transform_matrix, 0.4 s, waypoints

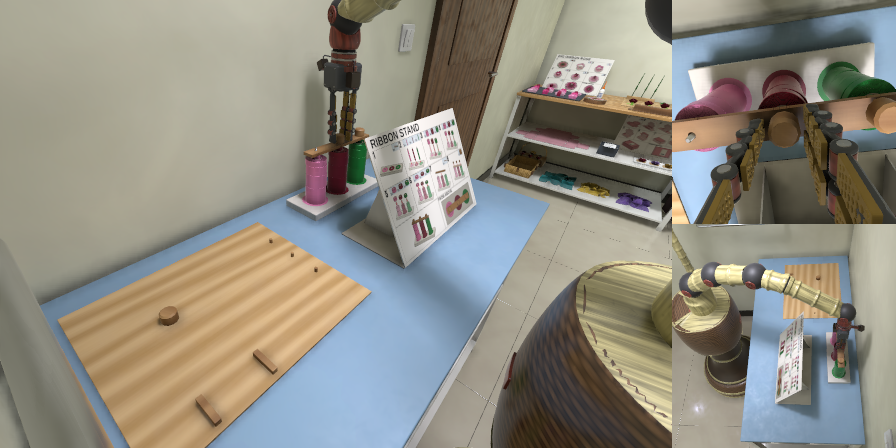R 764 -327 978, 0 0 -100, -20 -98 0, 38. Base. Camera 288 416 1262, 44 -70 -55, -83 -56 5
matrix: 0.979 -0.204 -0.005 0.764 -0.204 -0.979 0.001 -0.327 -0.005 0.000 -1.000 0.978; gripper: 0.038
base: 0.000 0.000 0.000

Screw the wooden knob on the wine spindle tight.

matrix: 0.992 0.124 -0.006 0.763 0.124 -0.992 -0.001 -0.327 -0.006 0.000 -1.000 0.977
